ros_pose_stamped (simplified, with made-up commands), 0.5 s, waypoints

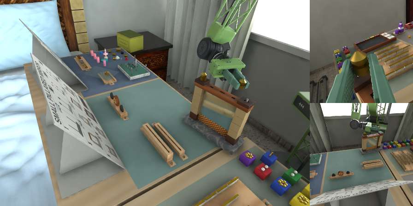R 633 143 254, -19 97 -12, 98 19 0, 23. Base. Camera 957 686 585, -6 -80 -59, -100 4 4
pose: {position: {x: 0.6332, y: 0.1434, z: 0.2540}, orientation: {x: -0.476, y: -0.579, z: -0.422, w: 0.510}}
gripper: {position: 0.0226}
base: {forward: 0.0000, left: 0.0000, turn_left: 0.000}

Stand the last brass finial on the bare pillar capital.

pose: {position: {x: 0.6124, y: 0.1704, z: 0.2380}, orientation: {x: -0.469, y: -0.551, z: -0.449, w: 0.525}}
gripper: {position: 0.0001}
